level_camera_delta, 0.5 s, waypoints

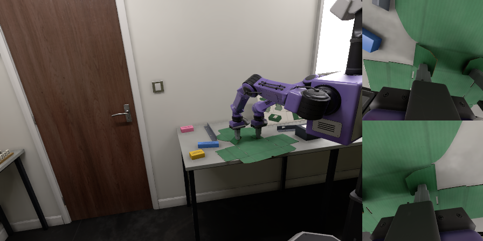R 476 674 1358, 0 100 0, 95 0 31, 0. L 318 646 1307, 0 100 0, 95 0 31, 0. Base. Camera 695, -3 35 94, 100 10 0

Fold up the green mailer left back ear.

R500507501500500499500 L509536504500500500501 B500500500
